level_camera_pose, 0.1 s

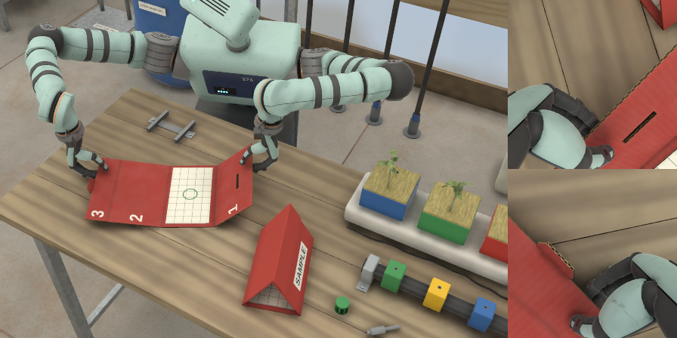R -375 994 979, 74 67 1, -67 74 -1, 16, tips 13 26 104, 18 54 105, 4 55 105. L -16 955 961, -72 69 0, -69 -72 0, 14, tips 13 -27 104, 17 -53 105, 3 -53 105. Base. Camera 1027, 0 71 70, 100 0 0
R406749495574567501433574499016t500500500i500500500m500500500 L496739490428569500431428500014t500500500i500500500m500500500 B500500500

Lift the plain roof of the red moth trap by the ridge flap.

R408749495574567501433574499011t500506499i500496499m500498500 L496739490428569499431428499009t500494498i500503499m500503499
